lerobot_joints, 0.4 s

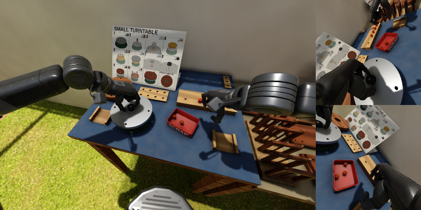R joints 108 57 -91 132 65 -73 63, 441 -151 103, 1 0 -100, 96 30 1, 29, tips 16 17 107, 16 77 107, 6 44 74, -10 40 66, -22 39 60. L joints 98 61 -82 120 87 -60 9, 457 160 91, -1 1 -100, -62 78 1, 24, tips 15 -19 124, 16 -74 126, 6 -44 73, -10 -39 63, -21 -39 57. Torso joints 186. Base. Head 6 40. Camera 156 9 465, 65 8 -76, 10 -100 -2
{"right_j1.pos": 108.2, "right_j2.pos": 56.7, "right_j3.pos": -91.2, "right_j4.pos": 132.4, "right_j5.pos": 65.1, "right_j6.pos": -72.6, "right_j7.pos": 63.5, "right_grip.pos": 30, "right_thumb_x.pos": 15.8, "right_thumb_y.pos": 16.7, "right_thumb_z.pos": 106.6, "right_index_x.pos": 16.1, "right_index_y.pos": 77.1, "right_index_z.pos": 107.5, "right_middle_x.pos": 6.3, "right_middle_y.pos": 44.0, "right_middle_z.pos": 73.9, "right_ring_x.pos": -10.1, "right_ring_y.pos": 40.0, "right_ring_z.pos": 66.0, "right_little_x.pos": -21.5, "right_little_y.pos": 38.7, "right_little_z.pos": 59.8, "left_j1.pos": 97.7, "left_j2.pos": 60.6, "left_j3.pos": -82.4, "left_j4.pos": 120.0, "left_j5.pos": 87.1, "left_j6.pos": -59.7, "left_j7.pos": 9.2, "left_grip.pos": 25, "left_thumb_x.pos": 15.2, "left_thumb_y.pos": -19.4, "left_thumb_z.pos": 124.2, "left_index_x.pos": 15.5, "left_index_y.pos": -73.7, "left_index_z.pos": 125.6, "left_middle_x.pos": 6.5, "left_middle_y.pos": -43.7, "left_middle_z.pos": 73.0, "left_ring_x.pos": -9.8, "left_ring_y.pos": -39.2, "left_ring_z.pos": 63.3, "left_little_x.pos": -21.2, "left_little_y.pos": -38.7, "left_little_z.pos": 57.0, "t1.pos": 185.8, "forward.pos": 0.0, "left.pos": 0.0, "turn_left.pos": 0.0, "pan.pos": 5.7, "tilt.pos": 40.2}

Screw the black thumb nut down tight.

{"right_j1.pos": 108.0, "right_j2.pos": 56.6, "right_j3.pos": -91.3, "right_j4.pos": 132.4, "right_j5.pos": 64.9, "right_j6.pos": -72.5, "right_j7.pos": 63.5, "right_grip.pos": 31, "right_thumb_x.pos": 15.5, "right_thumb_y.pos": 15.9, "right_thumb_z.pos": 106.4, "right_index_x.pos": 16.1, "right_index_y.pos": 77.1, "right_index_z.pos": 107.4, "right_middle_x.pos": 6.3, "right_middle_y.pos": 44.0, "right_middle_z.pos": 74.0, "right_ring_x.pos": -10.1, "right_ring_y.pos": 40.0, "right_ring_z.pos": 65.7, "right_little_x.pos": -21.2, "right_little_y.pos": 38.8, "right_little_z.pos": 59.9, "left_j1.pos": 97.1, "left_j2.pos": 54.8, "left_j3.pos": -81.5, "left_j4.pos": 129.7, "left_j5.pos": 60.5, "left_j6.pos": -79.5, "left_j7.pos": 64.7, "left_grip.pos": 26, "left_thumb_x.pos": 15.0, "left_thumb_y.pos": -18.8, "left_thumb_z.pos": 124.2, "left_index_x.pos": 15.4, "left_index_y.pos": -74.0, "left_index_z.pos": 125.6, "left_middle_x.pos": 6.5, "left_middle_y.pos": -44.0, "left_middle_z.pos": 73.7, "left_ring_x.pos": -9.8, "left_ring_y.pos": -40.2, "left_ring_z.pos": 65.8, "left_little_x.pos": -21.2, "left_little_y.pos": -38.7, "left_little_z.pos": 58.9, "t1.pos": 186.7, "forward.pos": 0.0, "left.pos": 0.1, "turn_left.pos": 0.0, "pan.pos": 5.7, "tilt.pos": 40.2}
